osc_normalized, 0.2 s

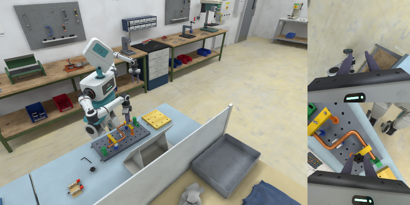R 407 -177 142, 0 0 -100, -24 97 0, 35. L 201 470 183, 0 0 -100, 98 17 0, 50. Base. Camera 1021 -1233 1147, -27 78 -56, 95 32 -2

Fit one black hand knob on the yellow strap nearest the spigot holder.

[0.008, 0.004, -0.046, 0.000, 0.000, 0.000, 1.00, 0.000, 0.000, 0.000, 0.000, 0.000, 0.000, 0.22, 0.000, 0.000, 0.000]
